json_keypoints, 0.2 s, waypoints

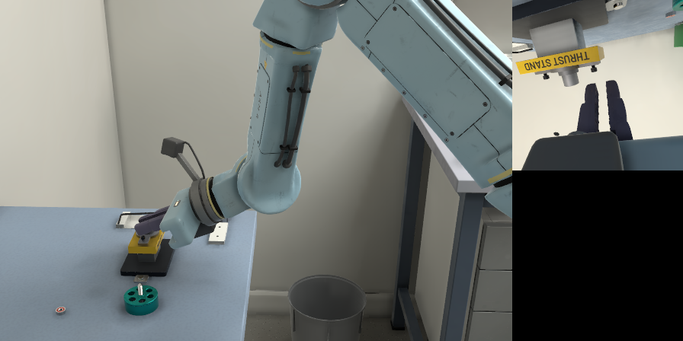R 569 -284 81, 91 -7 -40, 7 100 -2, 10. Base. Camera 360 487 502, 6 -92 -40, -100 -6 -1
{"arm": {"points": [459.4, -275.4, 129.6, 567.9, -299.2, 81.8, 570.0, -269.3, 81.1]}, "base": [0.0, 0.0, 0.000]}

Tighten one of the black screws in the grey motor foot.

{"arm": {"points": [466.9, -292.9, 147.9, 570.2, -298.1, 85.2, 567.0, -268.3, 84.6]}, "base": [-0.1, 0.0, 0.000]}
